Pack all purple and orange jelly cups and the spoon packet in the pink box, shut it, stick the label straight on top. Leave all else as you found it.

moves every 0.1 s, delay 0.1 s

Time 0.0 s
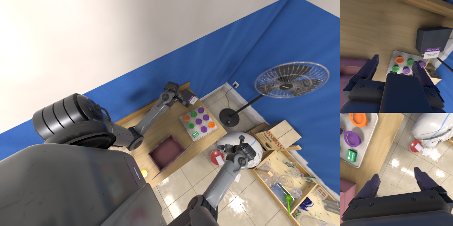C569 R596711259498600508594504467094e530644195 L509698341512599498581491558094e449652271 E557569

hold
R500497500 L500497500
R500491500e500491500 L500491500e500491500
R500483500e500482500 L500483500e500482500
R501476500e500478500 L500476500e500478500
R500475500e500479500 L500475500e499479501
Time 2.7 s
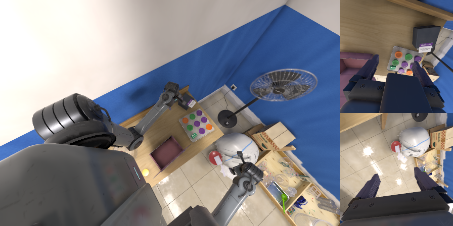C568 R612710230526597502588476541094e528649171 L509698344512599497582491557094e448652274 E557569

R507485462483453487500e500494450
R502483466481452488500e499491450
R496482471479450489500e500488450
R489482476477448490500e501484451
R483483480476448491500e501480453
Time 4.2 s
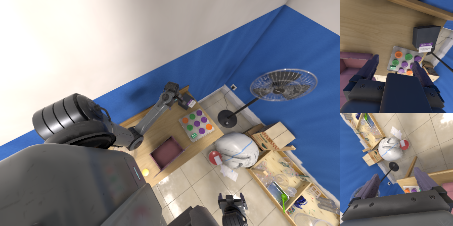C568 R578689198541589521414545476094e532617105 L509698344512599497582491557094e448652274 E557569

R480498495494482500500e502488493
R487499496496488500500e502492495
R493499498498494500500
R498499500
hold
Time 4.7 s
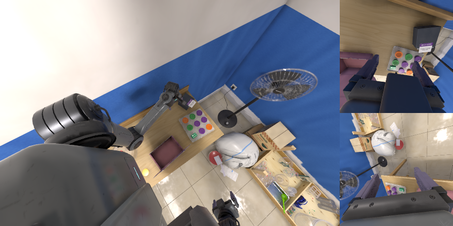C569 R570688197536591523423543452094e533612102 L509698344512599498582491557094e448652274 E557569

hold
hold
B501499501
B505495507
R501500500 B511489516
B518482526
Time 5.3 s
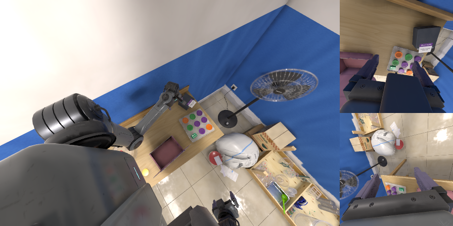C568 R570688197536591523423542452094e534613103 L509698344512599498582491557094e448652273 E557569

B525476535
B531470544
B537465551
B542461557
B545458562
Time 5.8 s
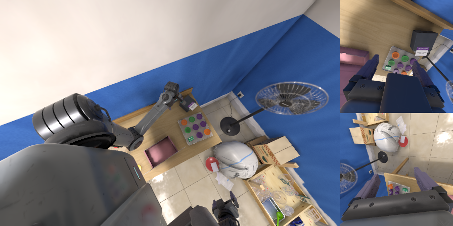C568 R576686202535591524425542449094e543610106 L509696345512599498579491560094e451650273 E557569

B548456566
B549455568
B550455569
B549456567
B547457565
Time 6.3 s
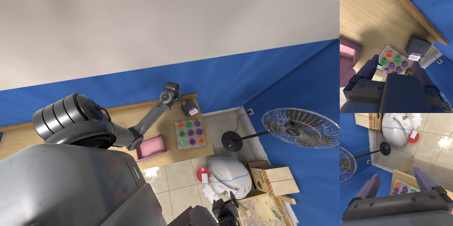C570 R577686199535591524426542448094e545611103 L509696343513599498579491561094e452651270 E557569

B544459561
B540463556
B535467549
B530472541
B524477533
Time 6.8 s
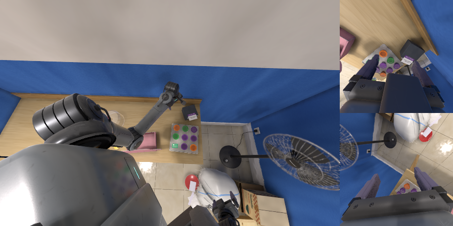C569 R576686194535591524425542450094e542611098 L510696338513599498580491559094e451651266 E557569

B517483524
B509490514
hold
hold
hold
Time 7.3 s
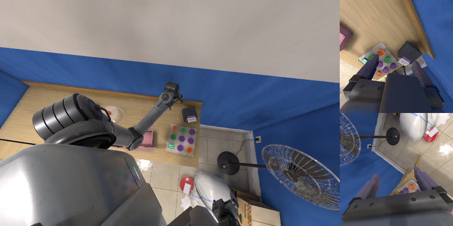C569 R572686197535591523424542451094e536611102 L509696343512599498581491558094e448650272 E557569

hold
hold
hold
E496500
E478499
E447497
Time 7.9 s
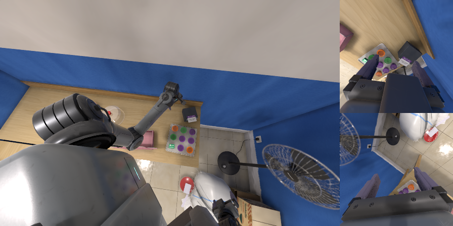C569 R572686197536591523424542451094e537611102 L509696343512599498581491558094e449650272 E557569

E414495
E388493
E376492
E380493
E400494
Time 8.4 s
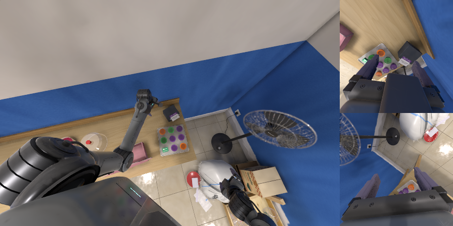C568 R585689227524591535448542426094e589614126 L472699338512599503553491585094e443654250 E527567

E434496
hold
hold
hold
hold
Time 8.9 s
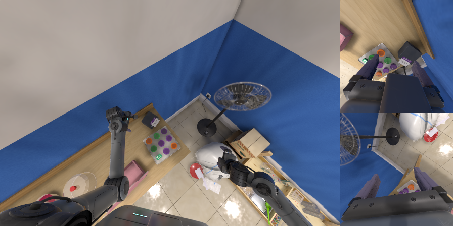C566 R580691264507591542484542411094e625616174 L430701318510599507513491599094e441656225 E510566

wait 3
L500500501
L500501503502503502500
L500503507504507506500
L502506510506511509500
L504509514508515511500
